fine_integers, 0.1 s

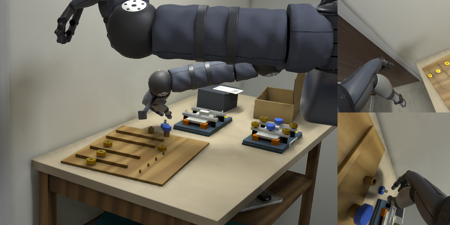R 583 -513 48, -33 -66 -68, 90 -44 0, 10, tips 15 29 124, 16 64 125, 6 44 75, -10 40 66, -22 39 60. L 611 -3 357, 0 0 -100, -100 0 0, 96, tips 15 12 123, 21 -106 124, 4 -106 125, -13 -107 122, -28 -104 102. Base. Camera 72 1142 578, 28 -92 -29, -95 -30 6
58283,-51271,4763,21639,13451,-9480,1005,1521,2892,12427,1557,6408,12521,598,4386,7462,-973,4035,6631,-2156,3885,6002,61091,-343,35746,22215,-22210,-8,9600,1510,1199,12309,2107,-10567,12423,399,-10621,12529,-1252,-10688,12155,-2813,-10440,10220,0,0,0

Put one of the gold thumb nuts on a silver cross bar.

58300,-51283,4337,21631,13457,-9482,989,1522,2869,12445,1537,6457,12528,561,4373,7393,-974,4037,6644,-2140,3894,5999,61092,-339,35746,22216,-22210,-4,9600,1510,1197,12309,2107,-10567,12423,399,-10621,12529,-1252,-10688,12155,-2813,-10440,10220,2,-2,-2
